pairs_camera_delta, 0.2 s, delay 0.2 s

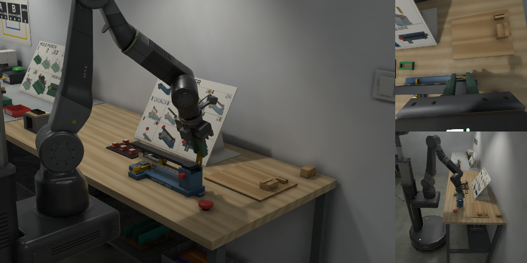R 8 60 1578, 20 75 63, 70 34 -63, 23. Base. Camera 668, 2 -95 -30

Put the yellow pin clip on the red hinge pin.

position x=-4 y=+10 z=+3 rotation rx=-0.7 ry=+0.2 rz=-0.4 grip=-10
